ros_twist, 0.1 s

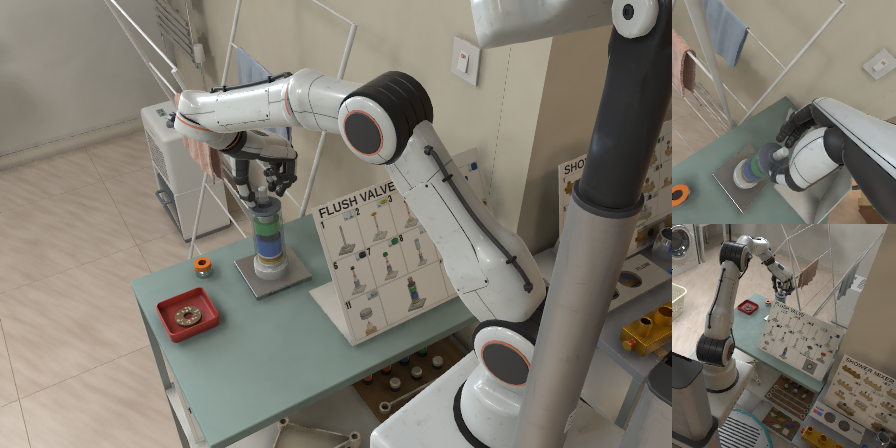R 731 -25 230, 1 -2 -100, 12 -99 2, 45, tips 22 33 177, 34 99 178, 9 99 178, -14 57 94, -31 55 84. Base. Camera -233 575 1035, 60 -50 -62, -65 -76 -3

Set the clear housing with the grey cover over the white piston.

twist: {linear: {x: -0.002, y: -0.004, z: -0.002}, angular: {x: -0.07, y: 0.01, z: 0.00}}
gripper: {position: 0.038}
thumb: {thumb_x: 0.000, thumb_y: 0.000, thumb_z: 0.000}
index: {index_x: 0.000, index_y: 0.000, index_z: 0.000}
middle: {middle_x: -0.001, middle_y: -0.012, middle_z: -0.005}
ring: {ring_x: 0.000, ring_y: 0.010, ring_z: -0.005}
little: {little_x: 0.000, little_y: 0.000, little_z: 0.000}
cmd_vel: {linear: {x: 0.000, y: 0.000}, angular: {z: 0.00}}
